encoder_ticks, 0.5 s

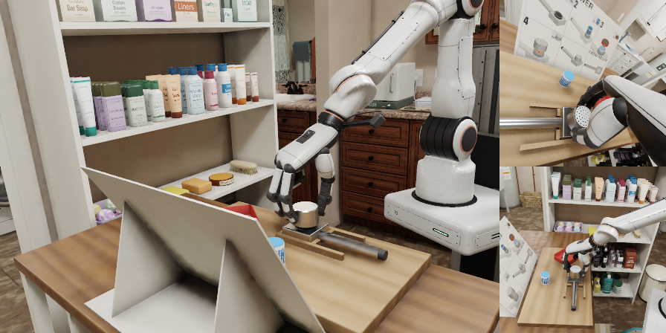R joints -8 -6 129 -28 26 23, 548 51 90, 0 0 -100, 100 -8 0, 51, tips 21 29 176, 33 101 178, 9 102 178, -14 61 79, -31 59 72. Torso joints 432. Base. Camera 982 779 446, -37 -88 -28, -91 41 -6
1957,1980,3518,1730,2340,2313,51,21,29,176,33,101,178,9,102,178,-14,61,79,-31,59,72,432,0,0,2048

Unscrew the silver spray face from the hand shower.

2032,1993,3506,2176,2333,1684,36,25,58,169,32,86,175,9,89,174,-15,61,79,-31,59,72,432,0,0,2048
